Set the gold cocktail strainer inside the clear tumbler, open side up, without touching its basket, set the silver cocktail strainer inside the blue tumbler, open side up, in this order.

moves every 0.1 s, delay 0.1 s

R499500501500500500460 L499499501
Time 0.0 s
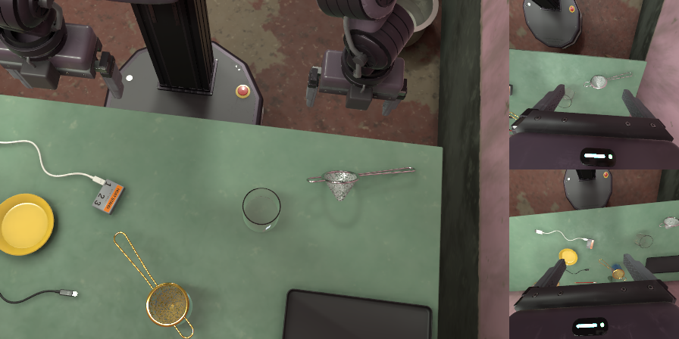C573 R439671329500600500599500488110e376605372 L537703337500600500599500488110e555622409

R500507495499498499460
R501519486497494498460
R502531476494490496460
R503539467492486495468
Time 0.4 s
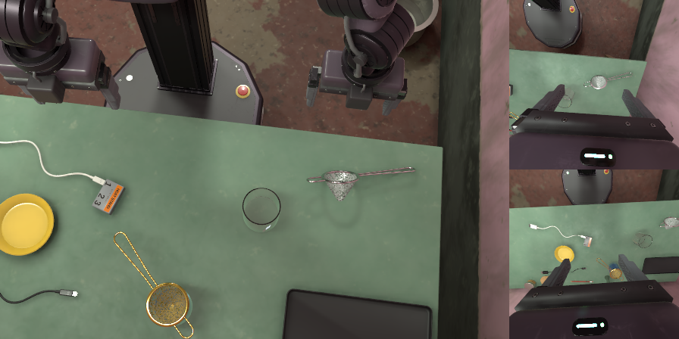C573 R440677324502600497600498494084e375607369 L537703337500600500599500488110e555622408

R503542464490484494500e487520480
R503543463488482494500e487520483
R503543463487481495500e489521483
R504543464486481495500e492523482
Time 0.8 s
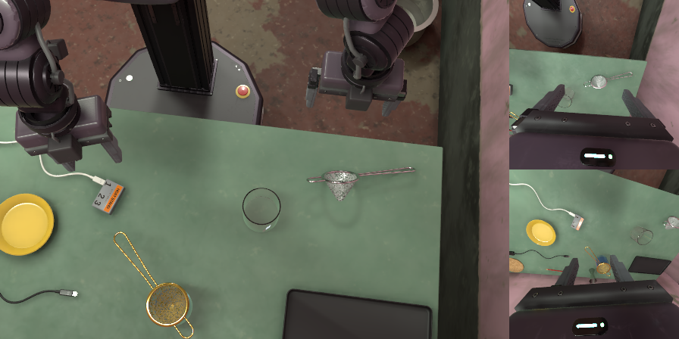C573 R441696308512598484597491520059e369616360 L537704336500600501599500488110e556622408

R505544464486482496500e494524482
R505544464486483497500e498525482
R507543465486484497500e502525482
R508542468487486498500e506526483
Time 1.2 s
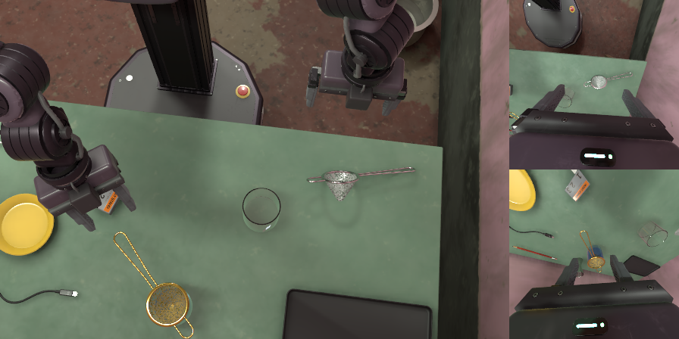C573 R445718289525591468586494550059e367629350 L537703336500600500599500488110e556622409

R508538474489489499500e508524485
R507531481492492499500
R504519489494495500500
R501507496497498500500
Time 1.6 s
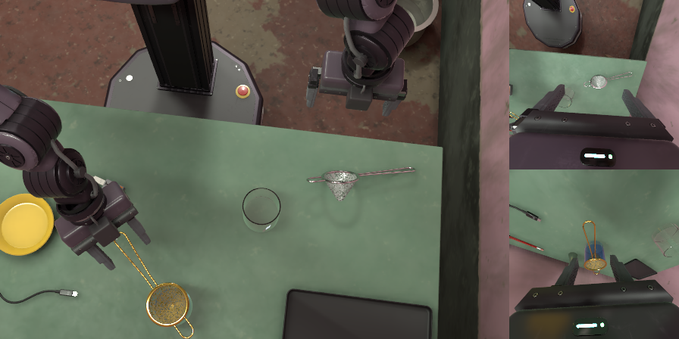C573 R448732280530587462579499561059e370636346 L537703336500600500599500488110e555622409

hold
hold
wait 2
R499499501
R498498502
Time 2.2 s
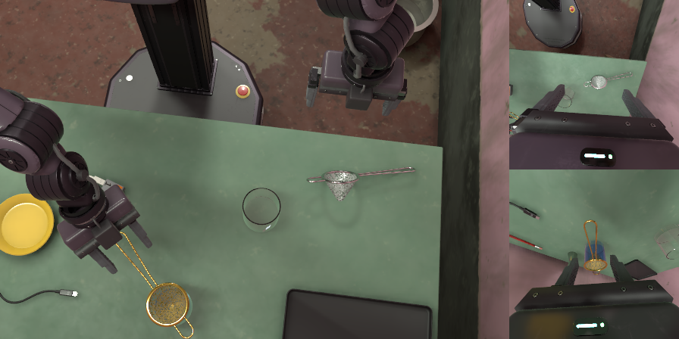C573 R448732280531587461579500562059e370638345 L537703336500600501599500488110e555622409

hold
hold
R500500500500500500476
R502507497
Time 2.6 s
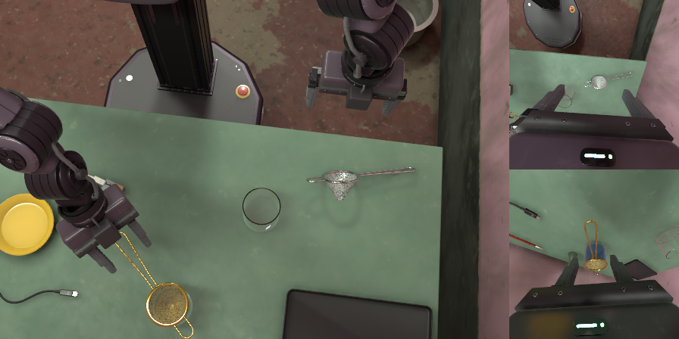C573 R448732280531587461579500562059e370638345 L537703337500600500599500488110e555622409

R505514494
R507519491
R507521490
R506519492e514515493
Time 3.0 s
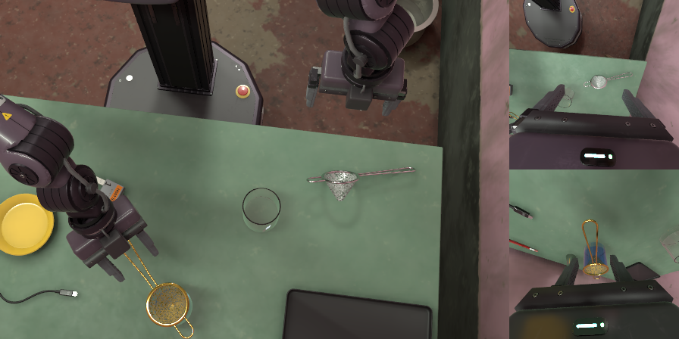C573 R450739276531587461579500562059e374642343 L537703336500600501599500488110e555622409

R505514494e513511495
R504510496e510510496
R502508497e507509497
R500504499e504506498
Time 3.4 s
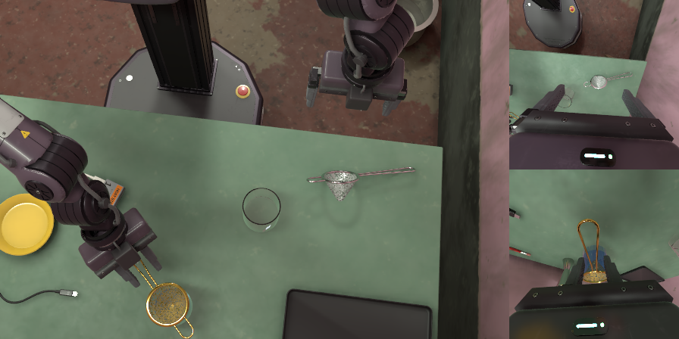C573 R453746273531587461579500562035e379648340 L537703337500600500599500488110e555622409

R499500500e502503499
Re502500500
R499499502500500499464
hold
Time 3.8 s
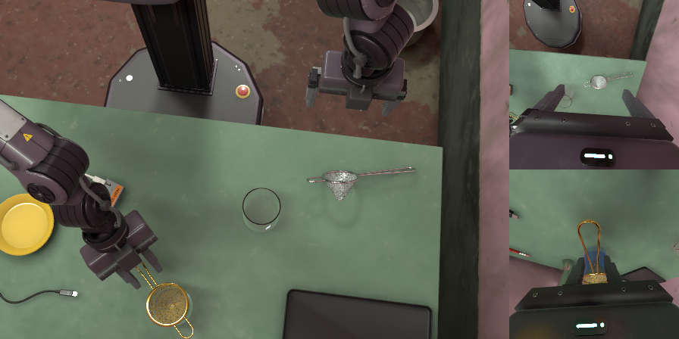C573 R453746273531587461579500562035e379648340 L537703336500600500599500488110e555622409

R499499501500500500500
hold
hold
hold
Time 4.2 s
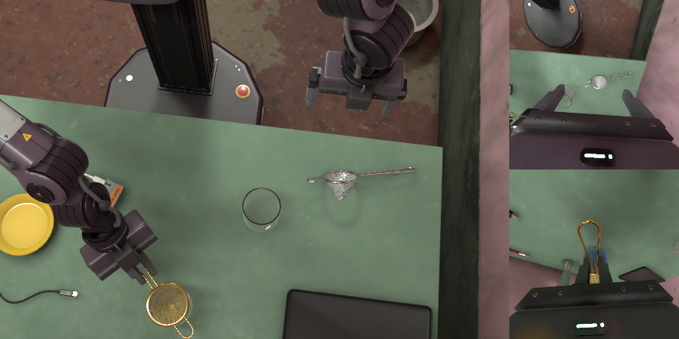C573 R453746273531587461579500562013e379648340 L537703336500600501599500488110e555622409

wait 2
R500484502500499500500
R503467505500496500500
R510457513500487500500
R518457522500477500500e498474510
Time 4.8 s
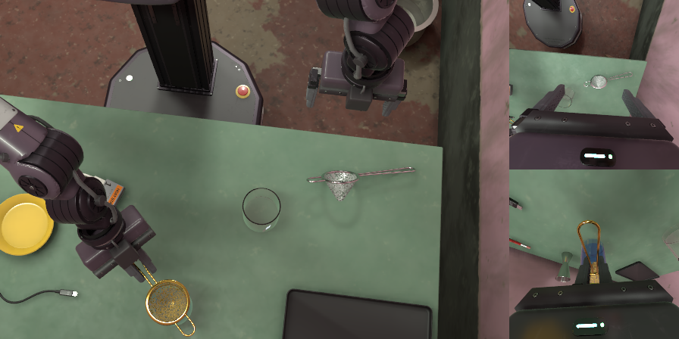C573 R455735275534587464572500569013e377642342 L537703336500600501599500488110e555622409

R528468529500471500500e505480508
R536483535500467500500e512491503
R541496537500468500500e519499499
R540504536500473500500e524504497
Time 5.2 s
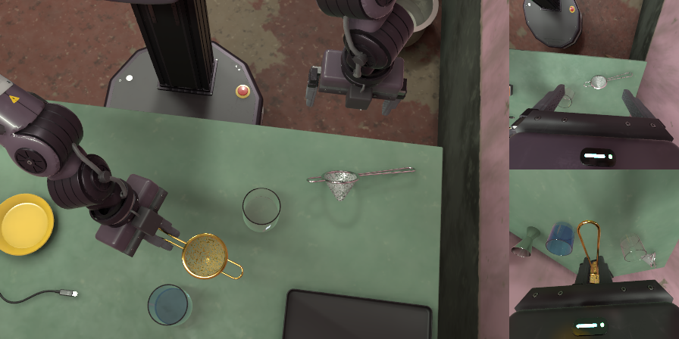C573 R470726289547587484533500594013e381635344 L537703337500600501599500488110e555622409

R533509530500480499500e521506497
R524508523500487499500
R512504514
R503500505500499500500
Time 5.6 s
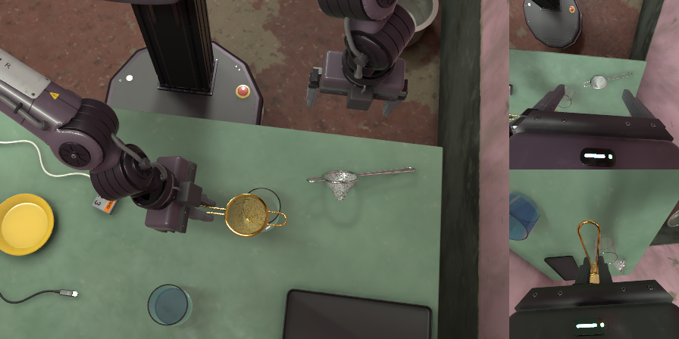C573 R482729299549587494512500599013e388637344 L537704336500600501599500488110e555622409

hold
hold
R504502507499500500500
R510506513498500500500
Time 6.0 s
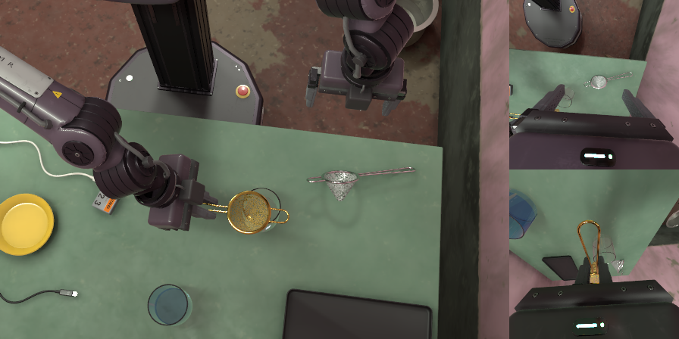C573 R482729299549587494512500599013e388637344 L537703336500600501599500488110e555622409

R511513515497500501500
R510520513496500501500
R506524509
R502523505
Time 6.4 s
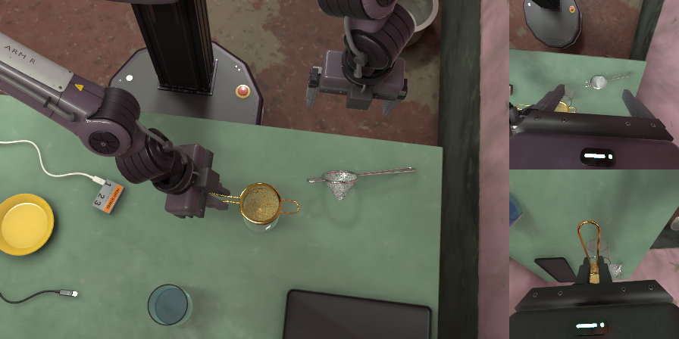C573 R487737305548587490512504599013e392639343 L537703337500600500599500488110e555622409

R499518502e502518494
R498513501e500516495
R499510501
R499507501
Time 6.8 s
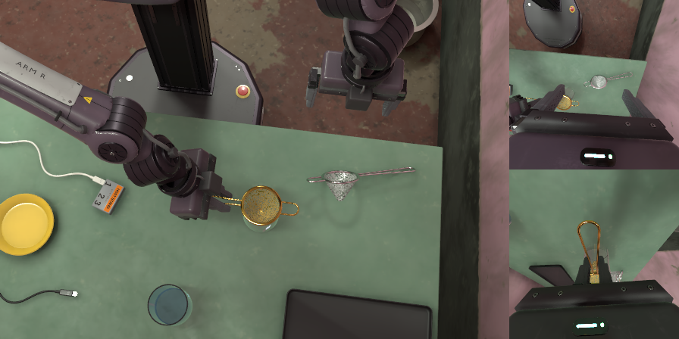C573 R487745305548587490512504599013e393647341 L537703336500600501599500487110e555622409

R499503501
R499501501
hold
hold
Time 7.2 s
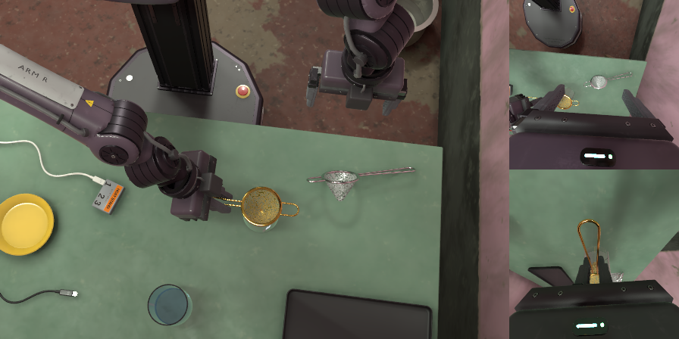C573 R488746306549587490512504599013e393648340 L537703337500600500599500488110e555622409

R499500501500500500527
hold
hold
hold
hold
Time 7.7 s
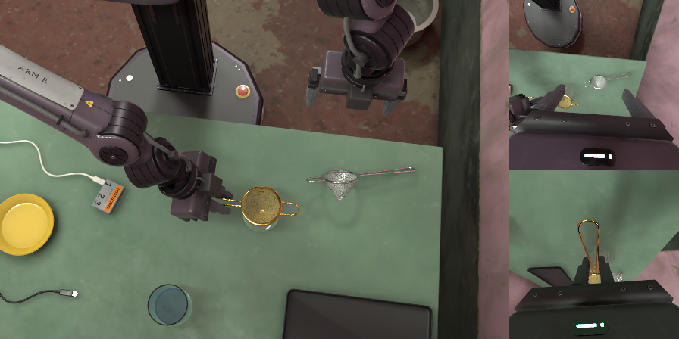C573 R487747305549587491512504599032e393648340 L537703336500600501599500488110e555622409

hold
R498497502 L500501501500502500460
R495490502 L506511496501509501460e498495491
R492483502 L513521491502517503460e500496482
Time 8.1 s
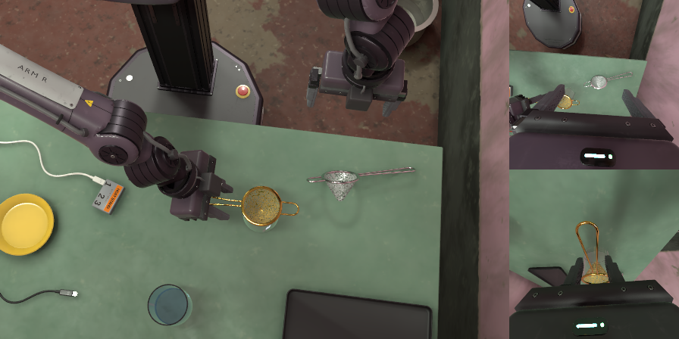C573 R487746306549587490512504599040e393648340 L538704336499600501599501484110e555622408

R490478503 L519527487503525504500e504501474
R490472503 L522530485502531505500e504503469
R489460503 L522530485502533506464
R486448503 L521528486501533506500
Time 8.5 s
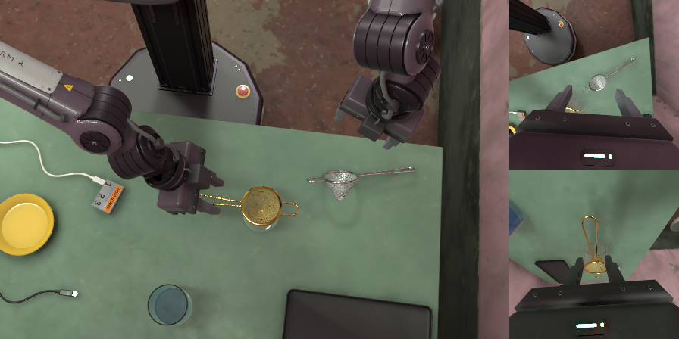C573 R483732306549587490512504599040e386638343 L548719329492599508580511441067e556622395

R482441504e480468517 L519528487500533507500
R479440504e479468520 L517529488500533507500
R475443505 L516532490500532508500
R472449505 L513534492500530508500
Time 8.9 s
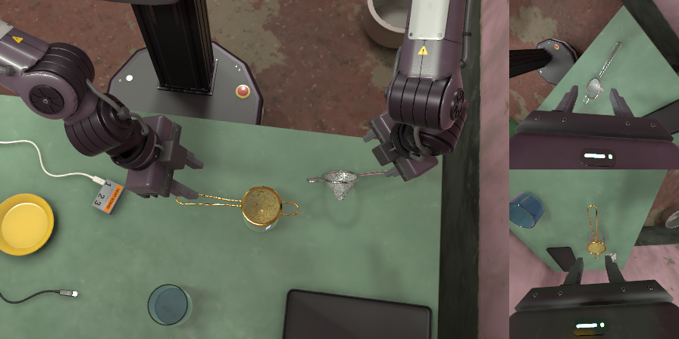C573 R475709307549587490512505599040e378627349 L556731323487598514546518413060e557625384

R470462504 L509533494499525507500
R472477505 L505528498498518505500
R482489504 L501516500498510503500
L499504501499503501500
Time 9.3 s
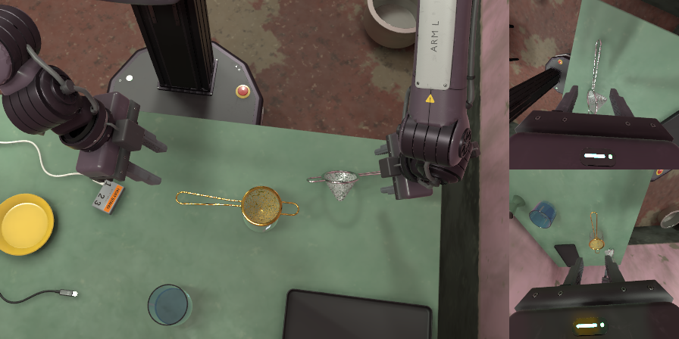C573 R463695309549587490512504599040e364620358 L559745321482597519511521403060e556632371

hold
hold
hold
hold
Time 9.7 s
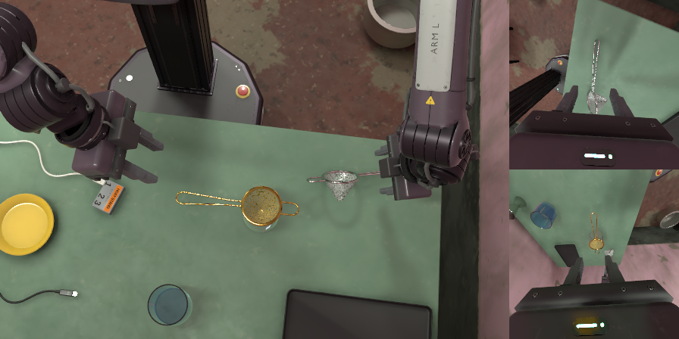C573 R463695309549587490512504599040e364620358 L559745321482597518511521403060e557632371

L498497502
R498499502 L498497502
R498499502 L498497502
hold
